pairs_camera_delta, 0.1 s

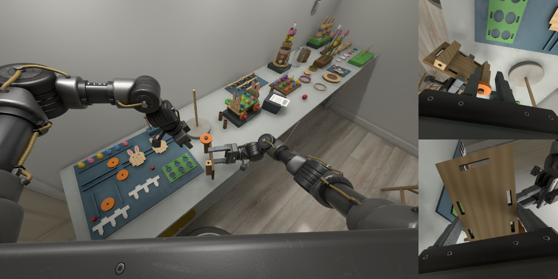R 6 77 725, -99 9 -7, 0 -58 -81, 99. L -91 15 668, 28 46 84, -51 -67 54, 30. Base. Camera 750, 0 -59 -81

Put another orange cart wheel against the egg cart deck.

R: position x=+0 y=+0 z=+0 grip=-10 | L: position x=-59 y=+40 z=-2 rotation rx=-2.5 ry=-6.0 rz=-4.9 | base forward=+0 left=+0 turn_left=+0.0
